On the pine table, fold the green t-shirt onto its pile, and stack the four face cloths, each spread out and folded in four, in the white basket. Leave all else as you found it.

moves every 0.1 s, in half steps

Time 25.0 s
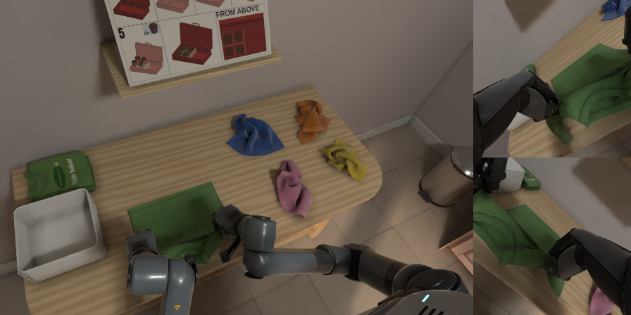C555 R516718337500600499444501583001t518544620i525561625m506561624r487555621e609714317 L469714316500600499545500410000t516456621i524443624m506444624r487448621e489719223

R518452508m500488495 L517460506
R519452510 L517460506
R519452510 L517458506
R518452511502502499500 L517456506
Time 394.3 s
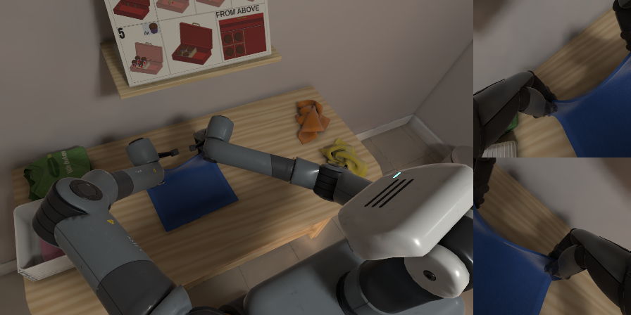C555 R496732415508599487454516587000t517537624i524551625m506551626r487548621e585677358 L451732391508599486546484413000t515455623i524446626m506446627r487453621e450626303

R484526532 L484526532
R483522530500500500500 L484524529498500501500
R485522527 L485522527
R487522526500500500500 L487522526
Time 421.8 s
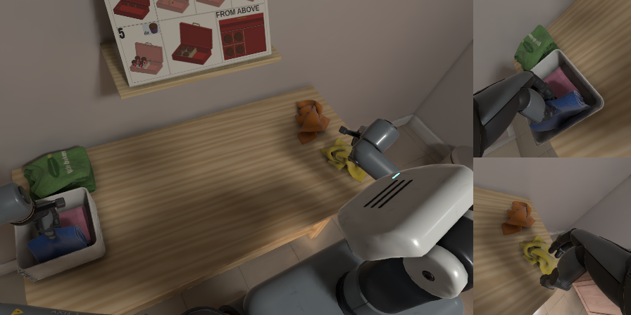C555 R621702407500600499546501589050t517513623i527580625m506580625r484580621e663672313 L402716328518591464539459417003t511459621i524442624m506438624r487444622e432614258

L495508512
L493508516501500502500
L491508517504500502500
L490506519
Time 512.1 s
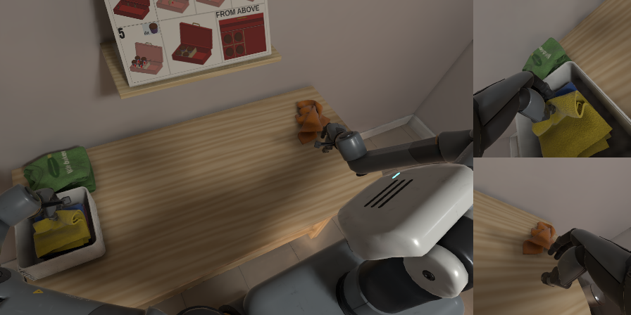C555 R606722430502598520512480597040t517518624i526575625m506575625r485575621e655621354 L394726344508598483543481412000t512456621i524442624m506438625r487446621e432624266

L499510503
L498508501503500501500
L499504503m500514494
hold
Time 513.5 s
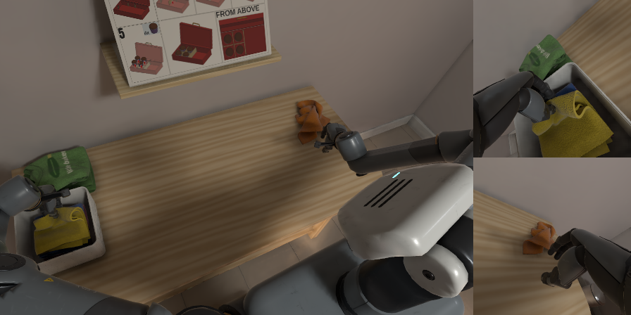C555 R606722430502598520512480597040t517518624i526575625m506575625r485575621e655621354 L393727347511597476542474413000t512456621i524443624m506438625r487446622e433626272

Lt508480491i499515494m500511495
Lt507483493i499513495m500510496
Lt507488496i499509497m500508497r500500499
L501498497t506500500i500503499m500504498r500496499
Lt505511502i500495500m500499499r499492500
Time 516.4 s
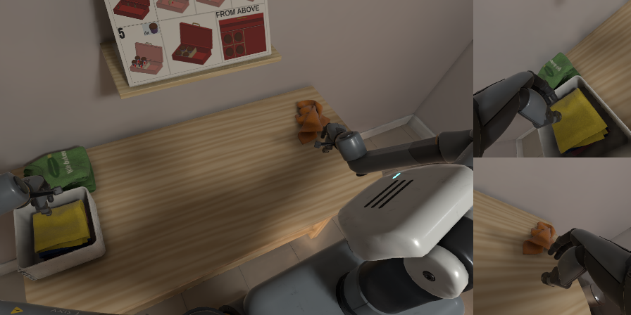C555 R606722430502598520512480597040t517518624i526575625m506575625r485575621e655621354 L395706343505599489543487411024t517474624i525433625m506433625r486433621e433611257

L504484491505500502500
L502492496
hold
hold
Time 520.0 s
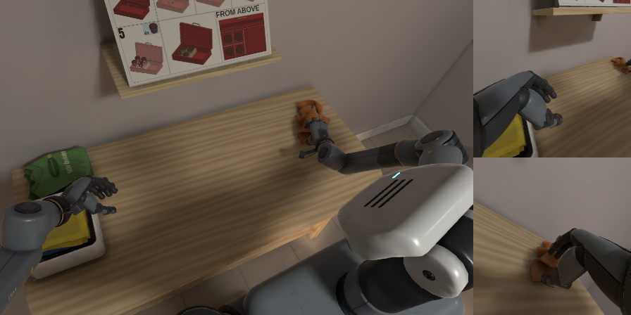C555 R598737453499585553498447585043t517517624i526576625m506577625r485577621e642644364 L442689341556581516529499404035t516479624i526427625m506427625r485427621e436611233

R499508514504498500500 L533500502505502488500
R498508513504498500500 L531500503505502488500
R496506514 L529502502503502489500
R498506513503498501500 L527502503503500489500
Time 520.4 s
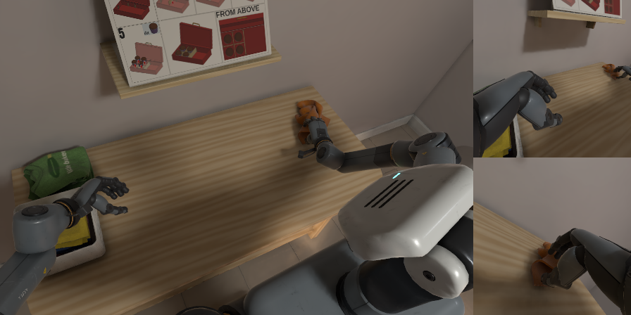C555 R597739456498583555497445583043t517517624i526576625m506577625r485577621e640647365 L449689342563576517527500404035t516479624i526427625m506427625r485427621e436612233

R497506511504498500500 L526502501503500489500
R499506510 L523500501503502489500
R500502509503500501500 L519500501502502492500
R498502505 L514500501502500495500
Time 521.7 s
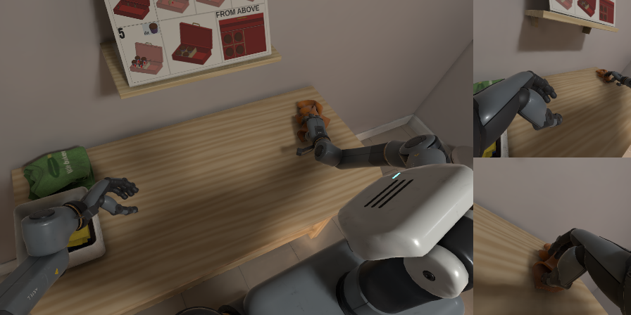C555 R597741461497582557496443582043t517517624i526576625m506577625r485577621e636652366 L454689342568571519527500404035t516479624i526427625m506427625r485427621e436613233

R499502514t500499500
R500502516
R498502517
R499500514
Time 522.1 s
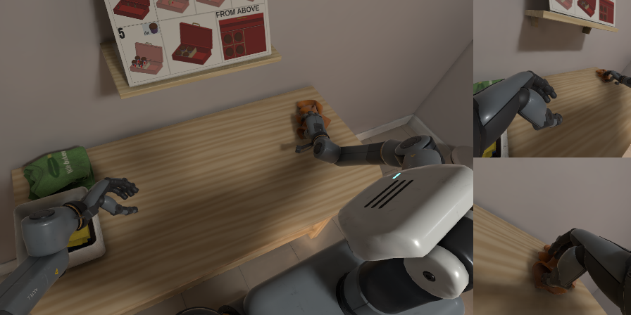C555 R596741465498582558496442582043t517517624i526576625m506577625r485577621e633653366 L454689342568571519527500404035t516479624i526427625m506427625r485427621e436613233

R499500514
R498500517
R498500517
R500502516t501499500
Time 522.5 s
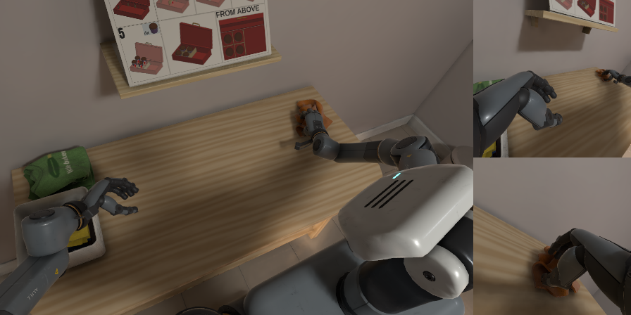C555 R596741468498582557496442582043t517517624i526576625m506577625r485577621e631654367 L454689342568571519527500404035t516479624i526427625m506427625r485427621e436613233

R499500514
R499500514
R498500513501498502500t500499500
R500500512
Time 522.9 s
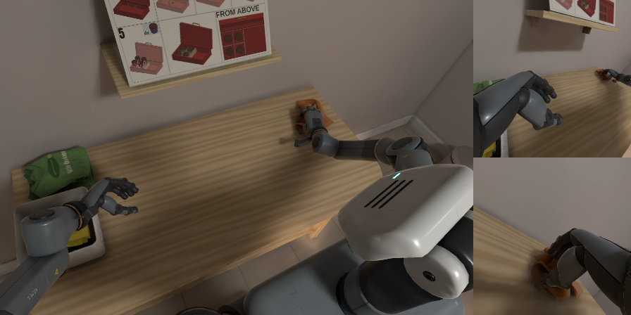C555 R596741471497582558496442582044t517516623i526576625m506577625r485577621e629656367 L454689342568571519527500404035t516479624i526427625m506427625r485427621e436613233

R500502509500500500500
R499502507
R500500504
hold
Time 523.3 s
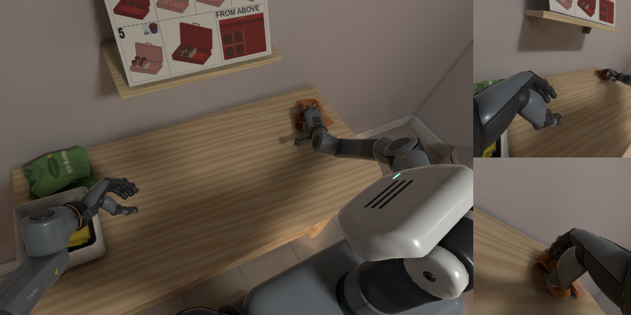C555 R596741473497582557496442582044t517516623i526576625m506577625r485577621e628657367 L454689342568571519527500404035t516479624i526427625m506427625r485427621e436613233

hold
R500498500
hold
R500496500t499500500
hold
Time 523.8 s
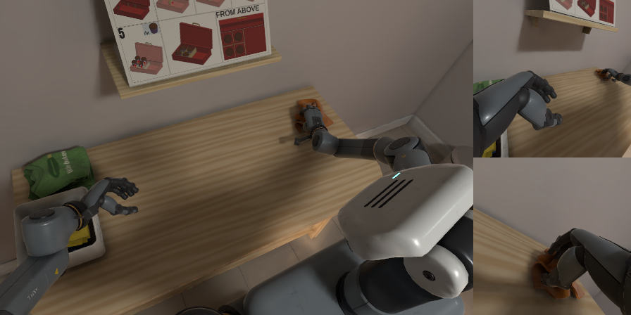C555 R596740473497582558496442582044t517516623i526576625m506577625r485577621e628656367 L454689342568571519527500404035t516479624i526427625m506427625r485427621e436613233

R499498503
R500498504
R499498507
R499500510
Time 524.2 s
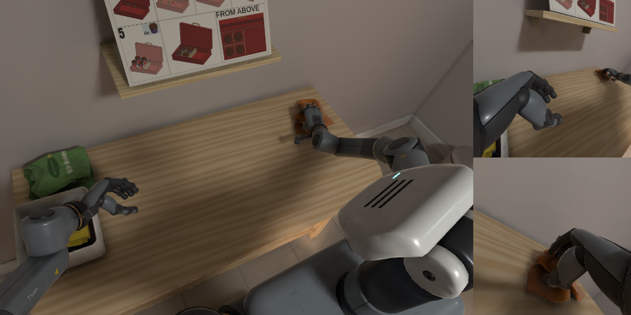C555 R596740474497582558496442582044t516516623i526576625m506577625r485577621e628656367 L454689342568571519527500404035t516479624i526427625m506427625r485427621e436613233

R499500510
R498500513
R497500515t501500500
R498500517
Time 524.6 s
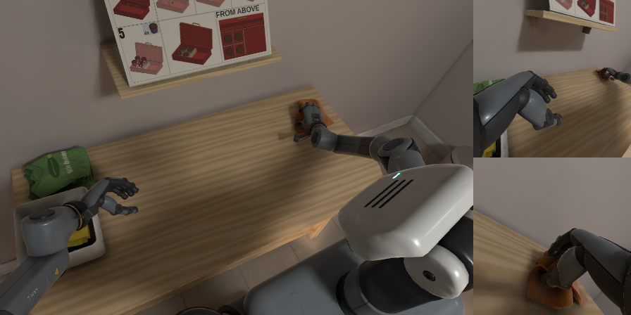C555 R595740477497582558496442582044t517516623i526576625m506577625r485577621e625658368 L454689342568571519527500404035t516479624i526427625m506427625r485427621e436613233

R500498516
R497500515
R498500517
R497500515
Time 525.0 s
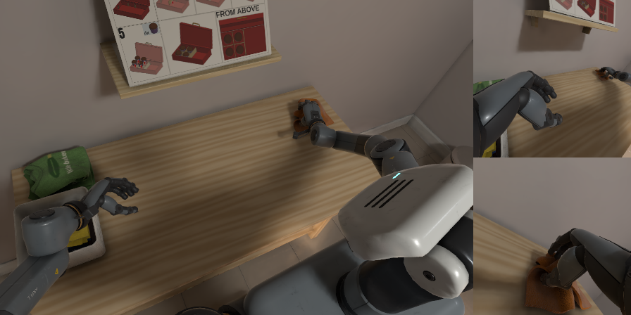C555 R595740480497582557496442582044t517516623i526576625m506577625r485577621e621660368 L454689342568571519527500404035t516479624i526427625m506427625r485427621e436613233

R499498514e485516497
R497500511e486520492
R499500510e488522491
R499500507e491518492
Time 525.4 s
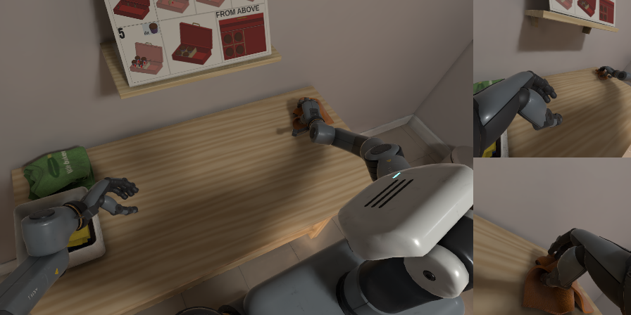C555 R595740483498582557496443582044t517516623i526576625m506577625r485577621e618664367 L454690342568571519527500404035t516479624i526427625m506427625r485427621e436613233

Re495510496
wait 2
Rr500498500
Rt500506500i500496500m500498500r501494500
R501500497t501516498i499491499m500495499
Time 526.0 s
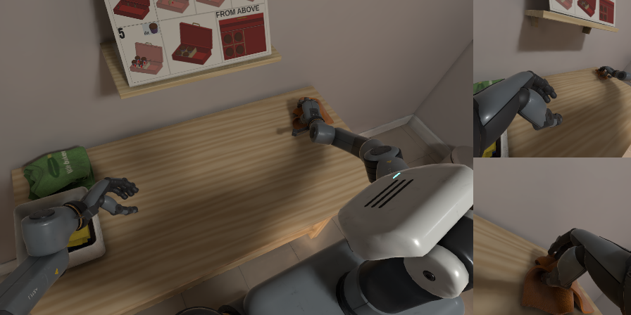C555 R595740483498582557496443582040t517519623i526575625m506576625r485573621e617665366 L454689342568571519527500404035t516479624i526427625m506427625r485427621e436613233

R500502496t502526494i499485497m500492498
R502502495t503533489i498481495m500488497r500496500
R500502496t502526490i499484495m500489497r501494500
R500502496t501513495i499490497m500491498r501493500
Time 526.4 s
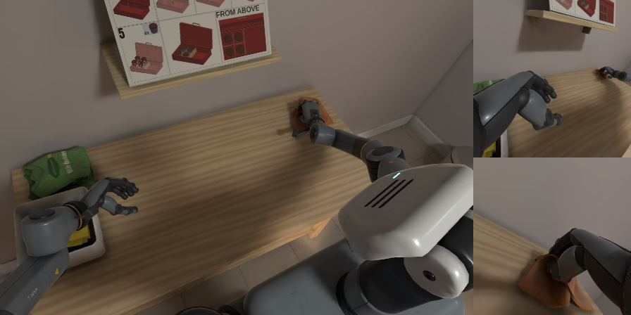C555 R595741482498582557496443582000t519546617i525560622m506564622r486567621e619665366 L454689342568571519527500404035t516479624i526427625m506427625r485427621e436613233

R499502494t501507498i499491498m500495500r501493500
R501502493m500496500r500494500
R501504493t501510497i499489497m500494500r500495500
R502504495t501512496i499487496m500493499r500496500
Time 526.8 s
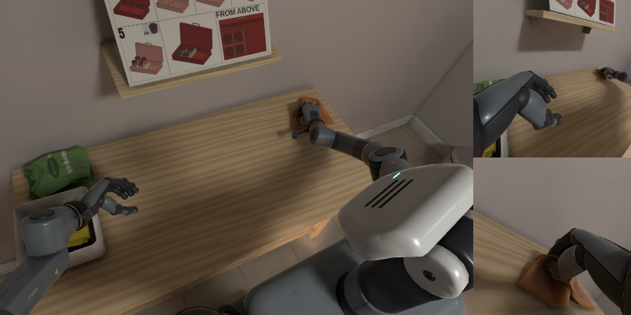C555 R595741481497582557496443582000t519546618i525560623m506561623r486560621e620665366 L454689342568571519527500404035t516479624i526427625m506427625r485427621e436613233

R502502495t501515494i499485495m500492498r500497500
R502502495t502517492i499483494m500491497r500496500
R500502496t502518491i499482493m500491496
R500502496t502520490i498481493m500490496
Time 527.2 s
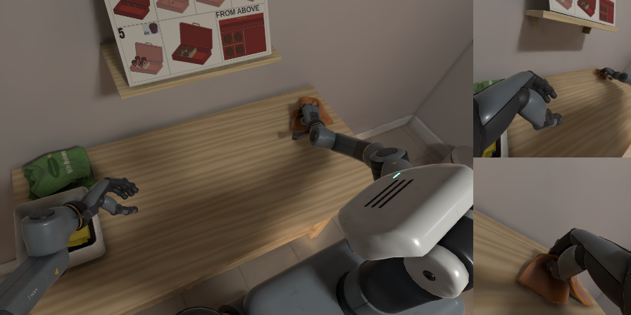C555 R595742480497582557496443582000t519546619i525560624m506560624r487556621e621665365 L454689342568571519527500404035t516479624i526427625m506427625r485427621e436613233

R500502496t502521489i498480492m500490496r500498499
Rm500489496
R501502497t503522488i498479491r500498500
Rm500489495
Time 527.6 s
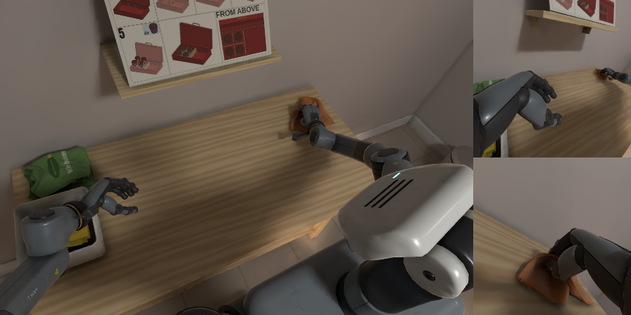C555 R595742479497582557496443582000t519546619i525559624m506559624r487555621e622665365 L454689342568571519527500404035t516479624i526427625m506427625r485427621e436613233

R499500498m500489495r500498500
Rt502523488
hold
Ri498478491
Rm500489495r500499500
hold
Rt503524487
Rm500489495r500499500
Ri498477490
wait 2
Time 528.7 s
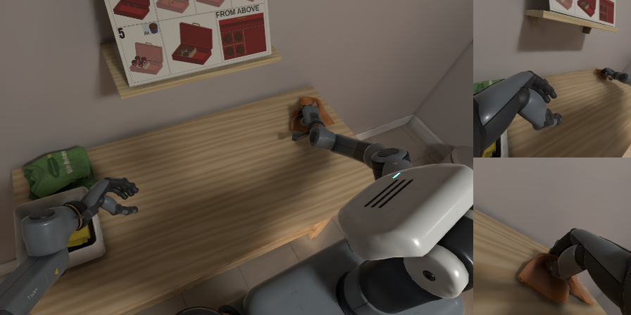C555 R595742479497582557496443582000t519545620i525559625m506558625r487552621e622665365 L454689342568571519527500404035t516479624i526427625m506427625r485427621e436613233

R501496497m500489495r500499500
R502490495498498501500
R502486492
R502482492497500499500
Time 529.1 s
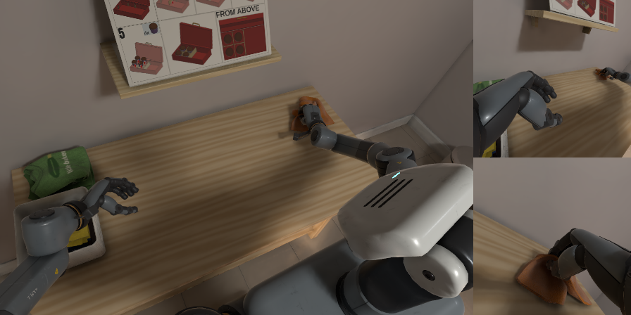C555 R595740478497582557496443582000t519545620i525559625m506558625r487551621e625664365 L454689342568571519527500404035t516479624i526427625m506427625r485427621e436613233

R502480492496500500500t503525487
R502478492496500500500
R501476490496500500500
R500476488496498500500m500488494
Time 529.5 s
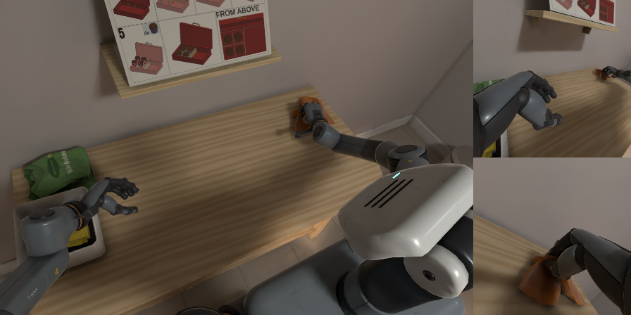C555 R595736476497584554496446584000t519546620i525560625m506558625r487551621e631660364 L454689342568571519527500404035t516479624i526427625m506427625r485427621e436613233

R502474487496498500500
R501474486496498500500t503525486
R501472486495500498500
R501472486495500498500i498476490
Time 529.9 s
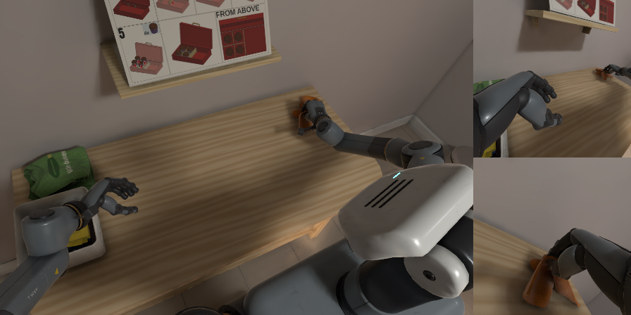C555 R596730473496586551495449586000t519546620i525560625m506557625r487551621e637654364 L454689342568571519527500404035t516479624i526427625m506427625r485427621e436613233

R499470482496498500500
R498468480496498500500
R497464479493498499500r500499500
R495462475493498499500i498476489
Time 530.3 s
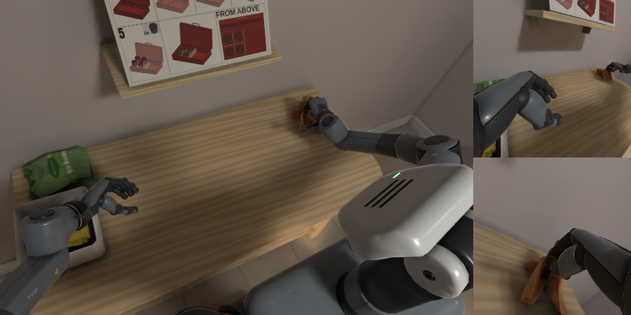C555 R595723469496588548494452588000t519545620i525559625m506557625r487551621e643646363 L454689342568571519527500404035t516479624i526427625m506427625r485427621e436613233

R494458469493496499500
R492458465493496499500
R491454464493496499500
R488454463493496499500
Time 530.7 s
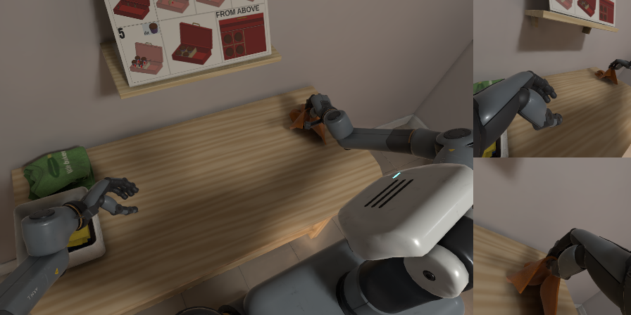C555 R593714462495590543491457590000t519545620i525559625m506557625r487550621e649637360 L454689342568571519527500404035t516479624i526427625m506427625r485427621e436613233

R487454461493496499500
R487456461492496498500
R485456460492496498500
R483456461493496499500
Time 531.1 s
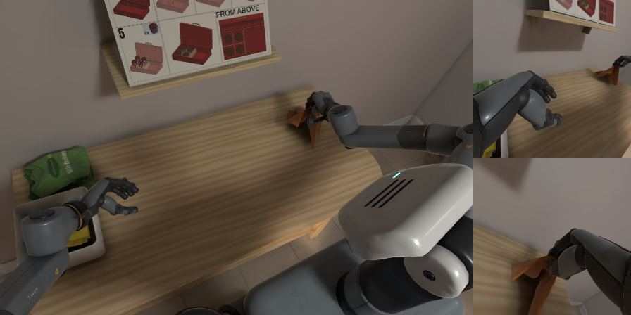C555 R590704453495592538488462592000t519545620i525559625m506557625r487550621e653627357 L454689342568571519527500404035t516479624i526427625m506427625r485427621e436613233

R481458462493496499500
R479460463493496499500
R478462464493496499500
R478462464492496498500
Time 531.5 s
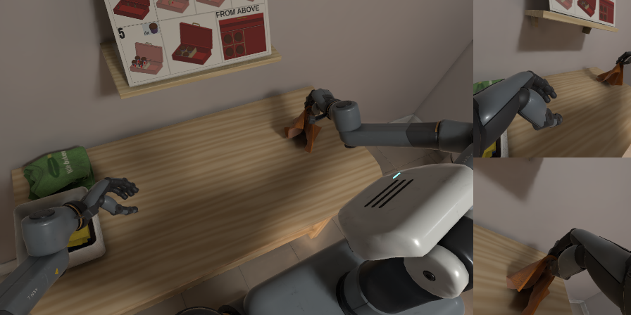C555 R586696445494594533485466593000t519545620i525559625m506557625r487550621e655620354 L454689342568571519527500404035t516479624i526427625m506427625r485427621e436613233

R474462462494496497500
R468462460495496498500
R467462459493496499500
R465462458493494499500
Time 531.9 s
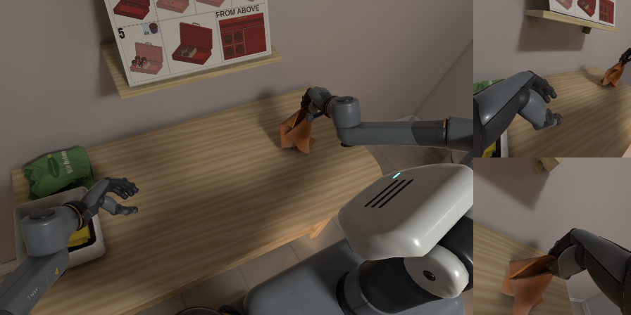C555 R579687436494596529482471594000t519545620i525559625m506557624r487550621e656616351 L454689342568571519527500404035t516479624i526427625m506427625r485427621e436613233

R462462457493494499500
R459462456494494497500
R457464456494496497500
R457466456495496498500e491484505
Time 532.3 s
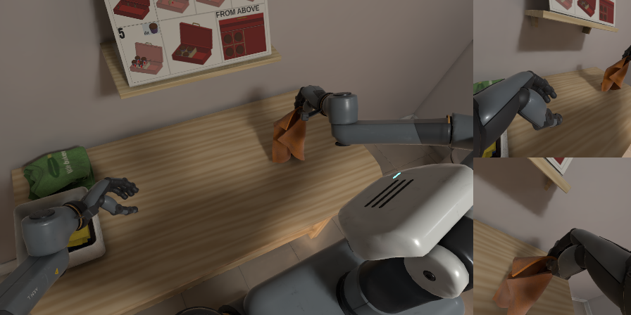C555 R570679427494597524478475594000t519545620i525559625m506557624r487550621e656613351 L454689342568571519527500404035t516479624i526427625m506427625r485427621e436613233

R455468457495494498500e491488508
R455468457495494498500
R455474457493496499500
R453474458495496498500
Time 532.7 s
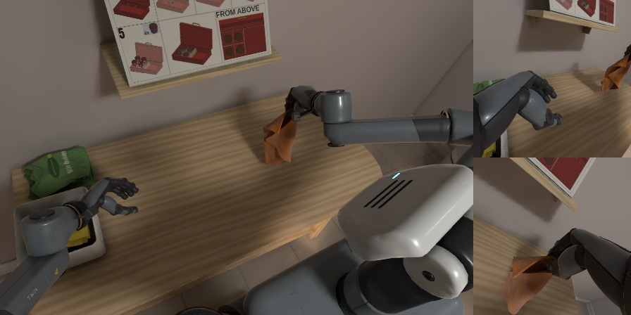C555 R560673417494598520475479594000t519545620i525559625m506557624r487550621e654612353 L454689342568571519527500404035t516479624i526427625m506427625r485427621e436613233

R454478459496494498500
R453482462495494498500
R453484462495496498500
R451486461496496498500m500489495
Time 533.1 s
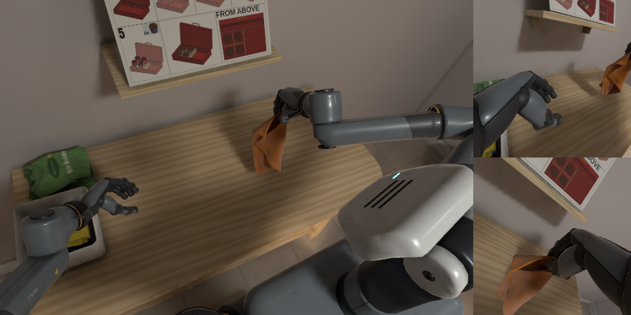C555 R550669408494599516471483594000t519545620i525559625m506556624r487550621e649613358 L454689342568571519527500404035t516479624i526427625m506427625r485427621e436613233

R447486459496496498500
R446488457497496499500
R441488457497494499500
R441488457496494498500e445504536
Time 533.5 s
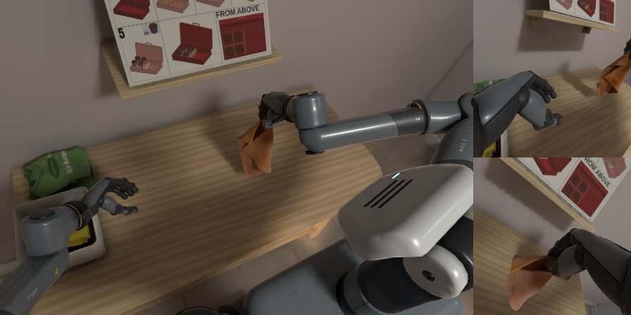C555 R538666399495599514468486594000t519545621i525559625m506556624r487550621e640615366 L454689342568571519527500404035t516479624i526427625m506427625r485427621e436613233

R441488457497496499500e444502534
R441490457497496499500e440504532
R442490459497496499500t503526485e441504529
R443492461497496499500e439502526
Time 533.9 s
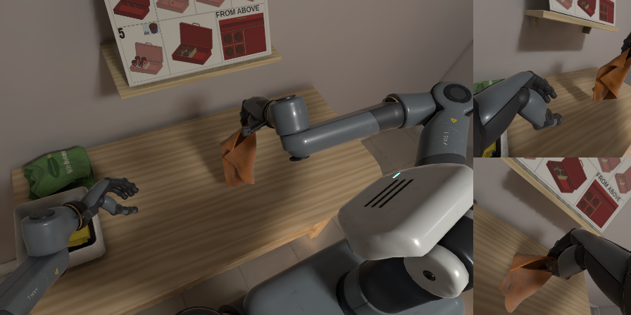C555 R525664390496599511465488593000t519545621i525559625m506556624r487550621e628616373 L454690342568571519527500404035t516479624i526427625m506427625r485427621e436613233

R447492463497496499500
R451492466497496499500
R455492470
R462494473497498499500
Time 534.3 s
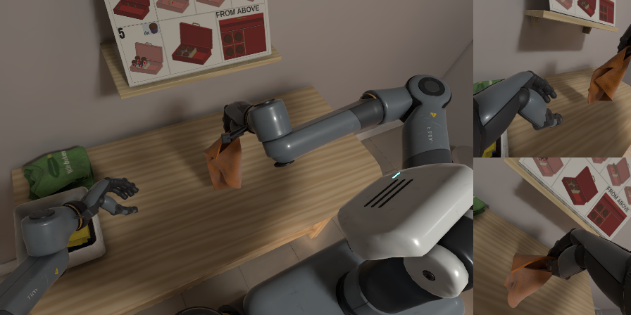C555 R514662383496599509463490592000t519545621i525559625m506556624r487550621e615617377 L454689342568571519527500404035t516479624i526427625m506427625r485427621e436613233

R469496478
R477496483500498500500
R488498491500498500500
hold
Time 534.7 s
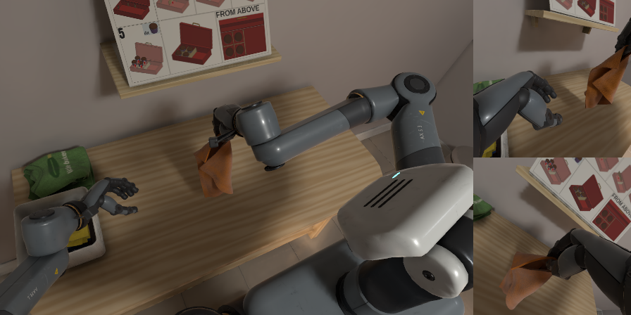C555 R509662379496600508461491592000t519545621i525559625m506556624r487550621e609617378 L454689342568571519527500404035t516479624i526427625m506427625r485427621e436613233

hold
hold
hold
hold
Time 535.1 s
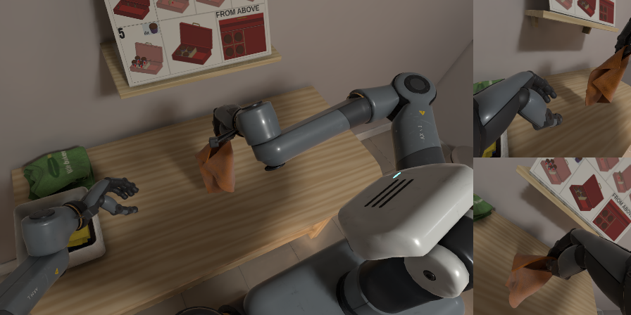C555 R509662379496600508461491592000t519545621i525559625m506556624r487550621e609617378 L454689342568571519527500404035t516479624i526427625m506427625r485427621e436613233

hold
hold
hold
hold
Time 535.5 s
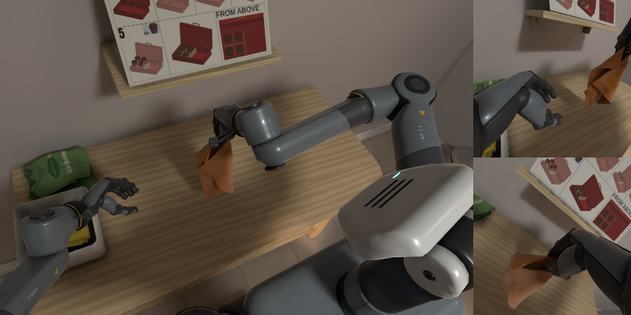C555 R509662379496600508461491592000t519545621i525559625m506556624r487550621e609617378 L454689342568571519527500404035t516479624i526427625m506427625r485427621e436613233

hold
hold
hold
hold
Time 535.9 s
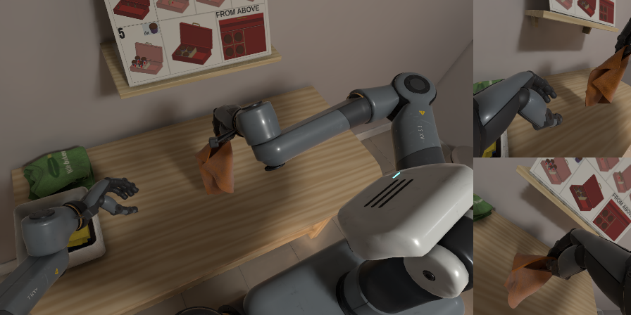C555 R509662379496600508461491592000t519545621i525559625m506556624r487550621e609617378 L454689342568571519527500404035t516479624i526427625m506427625r485427621e436613233

hold
hold
hold
hold
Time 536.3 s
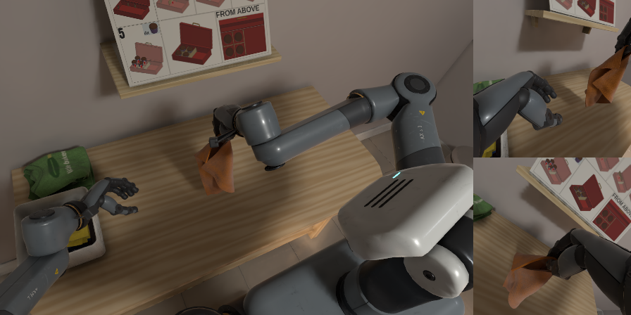C555 R509662379496600508461491592000t519545621i525559625m506556624r487550621e609617378 L454689342568571519527500404035t516479624i526427625m506427625r485427621e436613233

hold
hold
hold
hold
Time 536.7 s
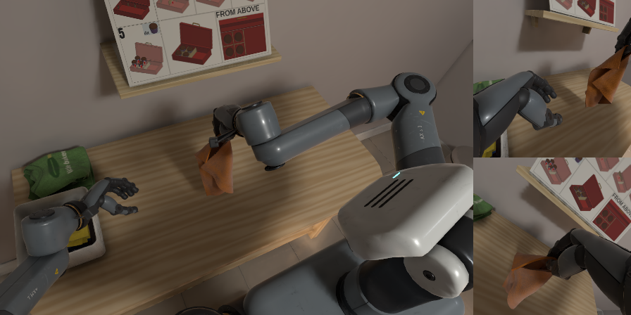C555 R509662379496600508461491592000t519545621i525559625m506556624r487550621e609617378 L454689342568571519527500404035t516479624i526427625m506427625r485427621e436613233

hold
hold
hold
hold
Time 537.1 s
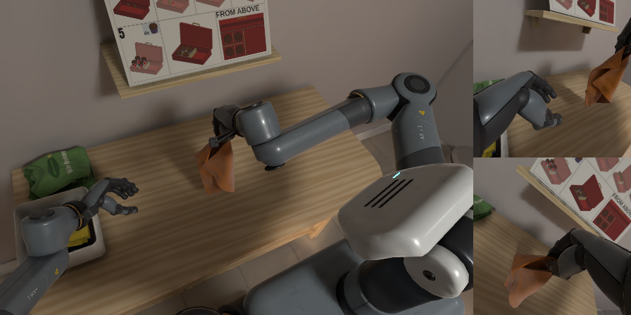C555 R509662379496600508461491592000t519545621i525559625m506556624r487550621e609617378 L454689342568571519527500404035t516479624i526427625m506427625r485427621e436613233

hold
hold
hold
hold
